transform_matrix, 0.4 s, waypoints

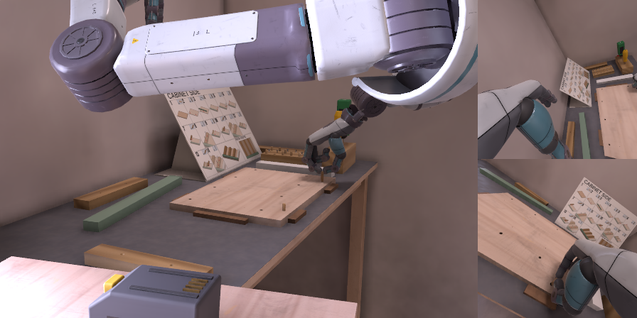R 633 -194 892, 0 0 -100, 88 48 0, 0, tips 24 46 133, 27 68 135, 9 55 81. L 734 279 1312, 0 0 -100, -87 49 0, 119, tips 21 14 152, 30 -130 154, 6 -130 154. Base. Camera -450 855 1259, 80 -56 -21, -57 -82 0
right matrix: -0.479 0.878 -0.002 0.633 0.878 0.479 0.001 -0.194 0.002 -0.001 -1.000 0.892; gripper: 0.000; thumb: 0.024 0.046 0.133; index: 0.027 0.068 0.135; middle: 0.009 0.055 0.081
left matrix: -0.488 -0.873 -0.002 0.734 -0.873 0.488 -0.002 0.279 0.003 0.001 -1.000 1.312; gripper: 0.119; thumb: 0.021 0.014 0.152; index: 0.030 -0.130 0.154; middle: 0.006 -0.130 0.154
base: 0.000 0.000 0.000

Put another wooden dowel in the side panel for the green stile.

right matrix: -0.480 0.877 0.002 0.633 0.877 0.480 -0.001 -0.194 -0.002 0.001 -1.000 0.888; thumb: 0.024 0.049 0.132; index: 0.028 0.066 0.134; middle: 0.009 0.054 0.082
left matrix: -0.488 -0.873 -0.002 0.733 -0.873 0.488 -0.002 0.279 0.003 0.000 -1.000 1.313; thumb: 0.021 0.013 0.152
